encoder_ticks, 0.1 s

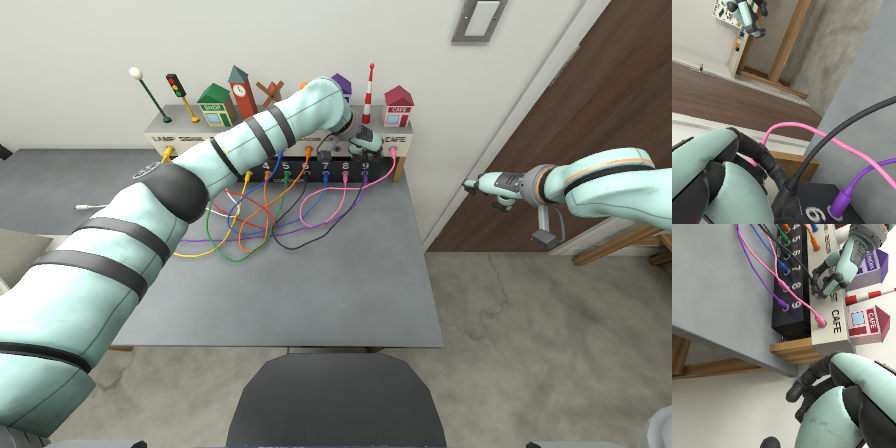R joints 68 101 -66 131 70 -45 26, 479 -316 128, 31 -30 -90, 69 72 0, 23, tips 13 15 90, 13 64 91, 5 37 62. L joints 84 22 -53 66 96 -69 -25, 619 -74 117, 35 -1 -94, 1 100 0, 3, tips 15 -28 90, 16 -48 91, 6 -38 52. Torso joints 195. Base. Head 0 46. Camera 169 -1 502, 55 0 -83, 0 -100 0
2818,3198,1293,3540,2842,1532,2345,23,13,15,90,13,64,91,5,37,62,3008,2301,1440,2797,3145,1268,1761,3,15,-28,90,16,-48,91,6,-38,52,195,0,0,2048,2050,2568

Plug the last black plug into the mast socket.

2818,3198,1293,3540,2841,1532,2345,23,13,15,90,13,64,91,5,37,61,3015,2293,1445,2771,3153,1266,1744,0,16,-36,87,17,-40,87,6,-38,53,195,0,0,2048,2052,2567
